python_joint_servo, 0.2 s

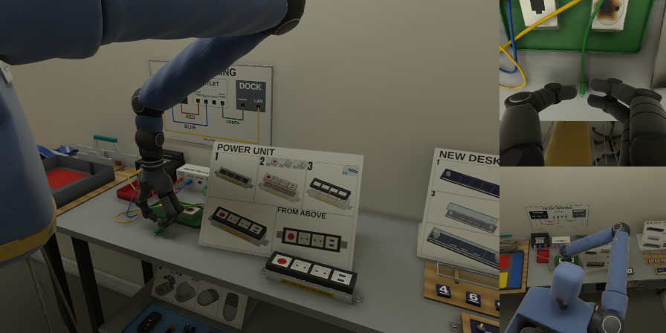R joints 94 -8 -123 111 -57 -8 -87, 466 198 35, 0 0 -100, 39 -92 0, 17, tips 0 -20 158, 15 19 160, -15 19 160. Torso joints 805. Base. Camera 109 -699 593, 57 73 -38, 79 -62 0
arm.servo_j([1.640, -0.148, -2.147, 1.934, -0.996, -0.137, -1.521])
arm.gripper.move(0.017)
arm.move_thumb(0.000, -0.020, 0.158)
arm.move_index(0.015, 0.019, 0.160)
arm.move_middle(-0.015, 0.019, 0.160)
torso.move(0.805)
base.move(0.000, 0.000, 0.000)

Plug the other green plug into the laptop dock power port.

arm.servo_j([1.629, -0.156, -2.166, 1.933, -0.988, -0.187, -1.525])
arm.gripper.move(0.015)
arm.move_thumb(0.000, -0.018, 0.158)
arm.move_index(0.015, 0.018, 0.159)
arm.move_middle(-0.015, 0.018, 0.159)
